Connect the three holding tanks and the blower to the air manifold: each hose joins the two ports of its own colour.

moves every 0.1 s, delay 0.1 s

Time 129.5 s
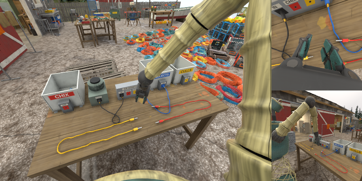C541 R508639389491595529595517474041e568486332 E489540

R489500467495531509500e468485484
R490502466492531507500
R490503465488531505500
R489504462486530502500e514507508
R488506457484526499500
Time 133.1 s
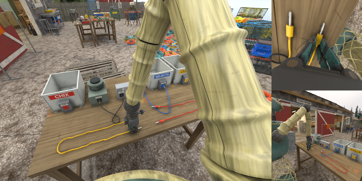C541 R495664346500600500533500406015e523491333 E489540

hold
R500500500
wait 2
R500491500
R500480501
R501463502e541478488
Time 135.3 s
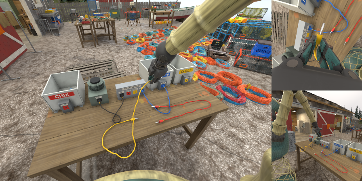C540 R530593392492588548538547420014e583462289 E489540

R545491541502487488500e541518515
R546494539501485486500e541521516
R546497538501482484500e539523516
R546500537501480483500e537525517
R548503536499478483500
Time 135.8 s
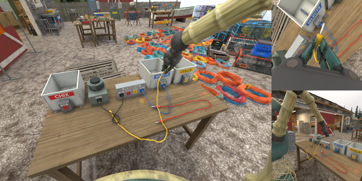C541 R553590411499587549567536436014e602471296 E489540

R549507534497477483500
R549510533494476484500e538536520
R548512531491476485500e538541522
R549516529488475488500
R549519526486475490500
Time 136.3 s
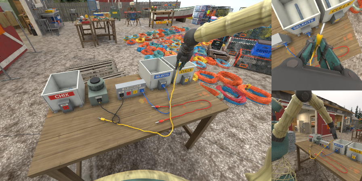C541 R580595428505592539595507471014e623490306 E489540

R548522524485476492500e520542527
R546525523484476494500e515543529
R545530522485478497500e509542530
R544533520486480499500e504540530
R542537517489483500500e502539528
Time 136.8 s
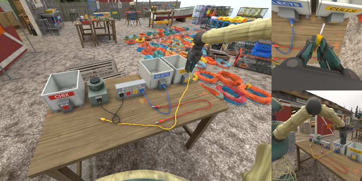C541 R608611442502599510598496518014e634518324 E489540

R538540516491487501500e499538527
R533543516494491501500e497536525
R530547515497495500500e497535522
R526550513499498500500
R520549512
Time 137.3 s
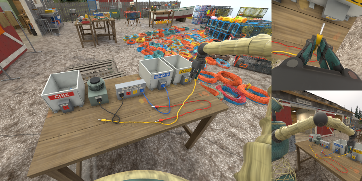C541 R626633450500600499595500532014e633534336 E489540

R514542510
R508534508
R504522505
R501513502
R500506501
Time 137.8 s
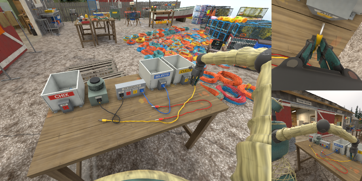C541 R632653454500600499595500532014e630548344 E489540

hold
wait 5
R499499499
hold
hold
R496499501
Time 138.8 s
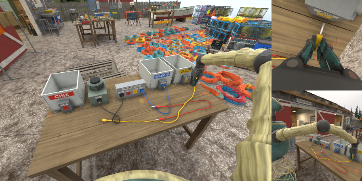C541 R632653454500600500595500532014e630549344 E489540

R492499503
R492499505
R495499507e496506505
R497500508
R497500509
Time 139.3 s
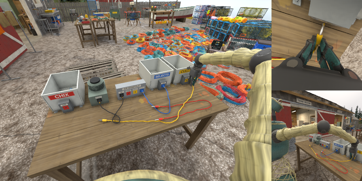C541 R629653458500600500595500532014e627551346 E489540

R495499511
R493497514
R493497516
R492498519
R492498518
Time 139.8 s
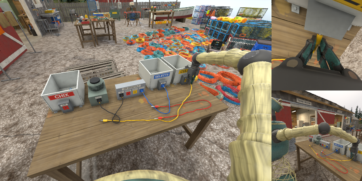C540 R628653463500600497595501533014e620555353 E489540

R492498519
R491498520504500500500
R492498516
R495498507
R496497503
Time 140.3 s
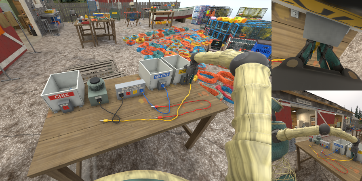C540 R627654466501600497594500533014e617557355 E489540

R498497498
R499497495
R498497495
R499497495
R499497495
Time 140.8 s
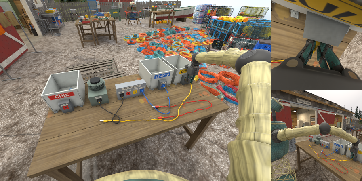C541 R627654464501600499595499532014e619554351 E489540

R499497494501500501500
R500497494
R500497494500500500526
hold
R500496495
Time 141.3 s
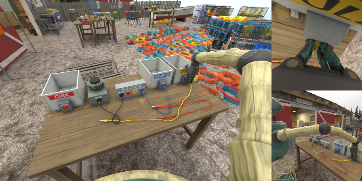C541 R627653463501600500595499532033e621553351 E489540

R500498499
R498501501
R495494497
R491484491e508487491
R479478481
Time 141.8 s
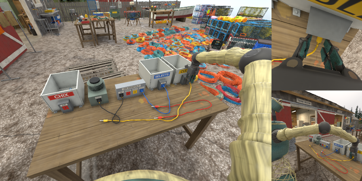C541 R626652462500600500595500532040e621552350 E489540

R466479473
R456482469
R452487468502500500500e508468481
R450490469506499499500e508469480
R451492469509498498500e504467480
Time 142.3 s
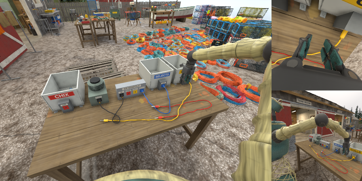C541 R606643448501600504595498532040e627535341 E489540

R450494470512495497500e499465481
R447495471514493497500e493464484
R447496471515491498500e486464487
R448497471514488498500e477463491
R449497471512486497500e471466495
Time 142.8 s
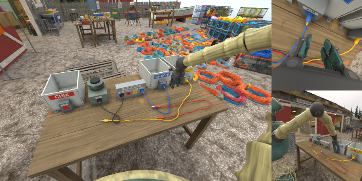C541 R575640431504595532588482543040e621512331 E489540

R449497472510486497500e469470499
R448499472506485497500e471478502
R448499472502483497500e473485504
R448500472500482496500e475489505
R448500472500482496500e474490506
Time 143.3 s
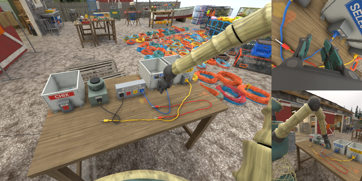C541 R547639416498591542570471565040e605500332 E489540

R448501471500481496500e473491506
R448501471499481496500e472492507
R448501472498482496500e469492507
R448501473497482497500e466493507
R447502471494482496500e467495508
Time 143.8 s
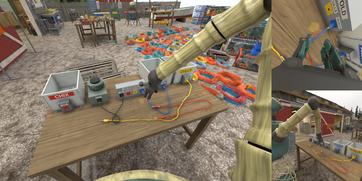C541 R518640400491592539541468585040e588495336 E489540

R448501471491483495500e471501511
R448502472488485495500e477509515
R448503472487486495500e481517519
R448503472486487495500e480521522
R448503472487489495500e475521522
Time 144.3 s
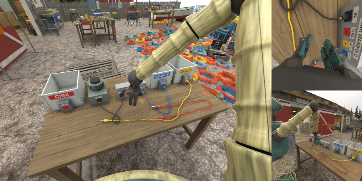C541 R493641386493598519515482597040e576498342 E489540

R448503471488492495500e467519520
R448504472490494496500e462517516
R449505473493496497500e458513511
R452506474496498498500e457510507
R460506478498500499500
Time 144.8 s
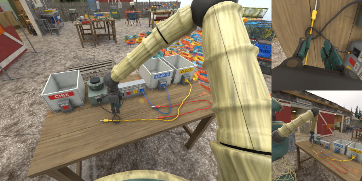C541 R465643371500600501502499600040e556507351 E489540

R469506483
R480506489
R489505495
R495504498
hold
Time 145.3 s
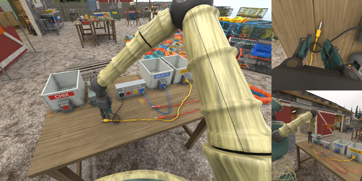C541 R452646364501600500502500600040e541509351 E489540

hold
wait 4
R500500501
hold
hold
hold
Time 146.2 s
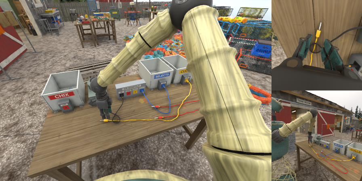C541 R452647364500600500502500600040e540509351 E489540

R495510500500499500494
R490521500500498500500
R489532500e482521511
R492535500500499500500
R497529500500499501500
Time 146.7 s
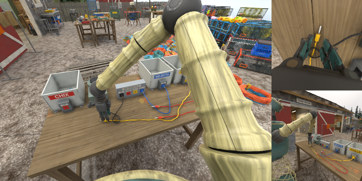C541 R449657364501600500500500600034e533517355 E489540

R500519500
R503509500
R505503499
R507500500
R508500500
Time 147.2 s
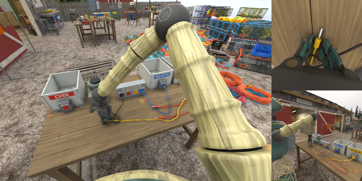C541 R450665364500600500499500600034e532520356 E489540

R506500500
R504500500
hold
hold
R500500500500500499466
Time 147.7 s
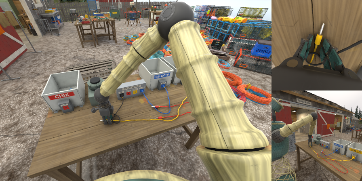C541 R452665364500600500499500600034e533519356 E489540

hold
R500500500500500500500
hold
hold
hold
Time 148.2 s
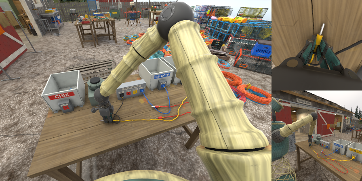C541 R452665365500600500499500600014e533519356 E489540

R500491500
R502481501e511490496
R508468505501500501500e523482493
R516459510504502503500e533473488
R525461517510507507500e532460477
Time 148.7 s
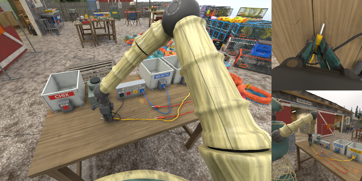C541 R455655366499600502500498600014e542511353 E489540

R531470522515513512500
R533479523514519513500
R533485522510524511500e495459465
R533491523504527508500
R533494523499528506500
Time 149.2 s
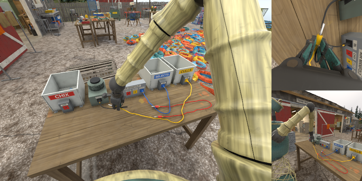C540 R471641378484595525534481592014e547489336 E489540

R533497522497529505500
R532499521496529505500e514499499
R529501521494528503500e526509508
R529503523491527501500e536518516
R531506524487526498500e541527522
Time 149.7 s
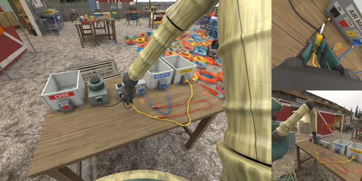C540 R487640389488596526575492566014e556489337 E489540

R533508526484524496500
R533513529484518496500
R531518532487512496500
R522521530493507497500
R510521524
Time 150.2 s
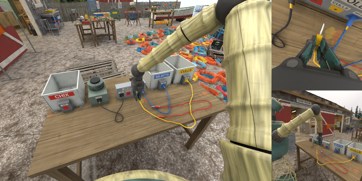C541 R504646404499600502594501534014e574507349 E489540

R502515516e499517510
R499509509501499500500e500511507
R499505504
hold
hold
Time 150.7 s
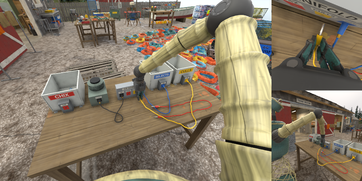C541 R507654412500600500595500532014e574516354 E489540

hold
R500499500
hold
hold
hold
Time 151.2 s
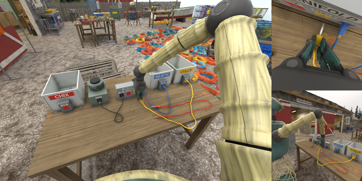C541 R507654412500600500595500532014e574516354 E489540

hold
R495500501
R491500502
R491499504
R494499507
R497500509
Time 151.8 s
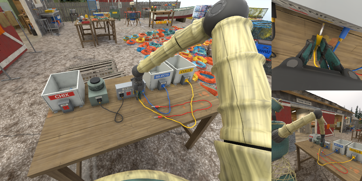C541 R504654414500600500595500532014e572516355 E489540

R498500509
R496500511
R494499514
R494499516
R493499520
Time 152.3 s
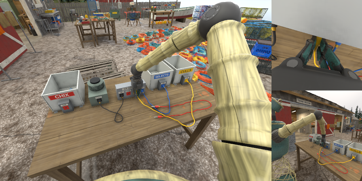C540 R502654419501600499595500532014e570519357 E489540

R493499519e498509504
R493500520
R494500517
hold
R496499510
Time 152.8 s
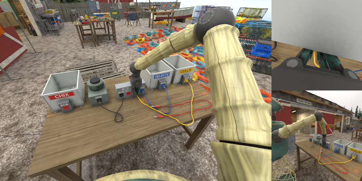C540 R501654423501600497595500533014e568523360 E489540

R498499505
R499499501
R500499497
R500499497
R501498497
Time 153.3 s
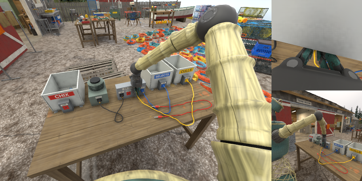C541 R502654422501600499595500532014e569521358 E489540

hold
hold
R501498497501500500526
hold
hold
R500499499
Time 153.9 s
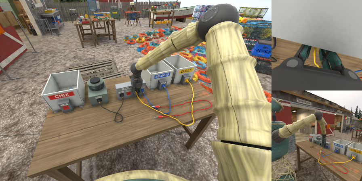C541 R502653421500600500595500532039e569520358 E489540

R499501500
R498500500
R500495498
R502488494
R509480486502499501500
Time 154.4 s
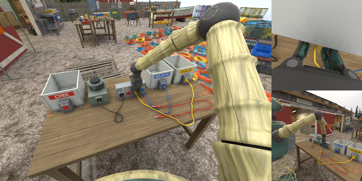C541 R502652420500600500595500532040e569519357 E489540

R519474476507498502500e525466476
R527474470513493502500e527457467
R529481470518484502500e517453462
R527489471516477499500e508459465
R525494472511472496500e508471472
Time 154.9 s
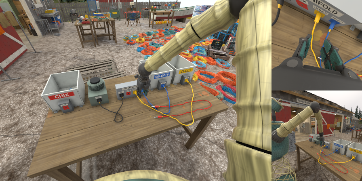C540 R515641406495597524585492552040e580496340 E489540

R524496475507470493500e513482480
R525498477504470491500e520491485
R524499477501470490500e524496488
R523501477500470489500e527500489
R522501477497470490500
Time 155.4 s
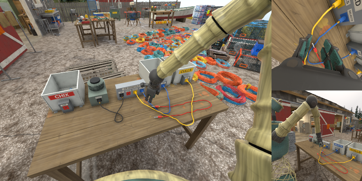C541 R527640394494596528547477586040e588491332 E489540

R523503476492471491500
R525504475488474492500
R528506472484476493500e550527496
R528507471484481495500
R526509474488489498500
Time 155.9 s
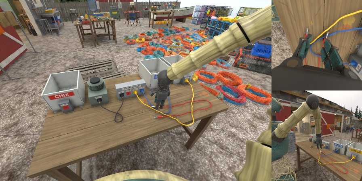C541 R541642380499600508496492600040e610498328 E489540

R519510480494496499500
R510509488
R504507495
R501504498499501500500
hold
